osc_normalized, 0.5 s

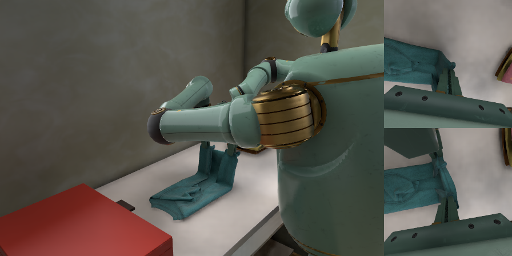R 390 -36 910, 28 -12 -95, 0 -99 13, 3. L 503 -35 907, 0 -14 -99, 0 -99 14, 4. Base. Camera -160 752 1312, 65 -70 -32, -74 -67 -3

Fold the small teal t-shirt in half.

[0.002, 0.119, 0.089, -0.054, -0.003, 0.002, 1.00, 0.005, 0.119, 0.085, -0.037, 0.002, 0.001, 1.00, 0.000, 0.000, 0.000]
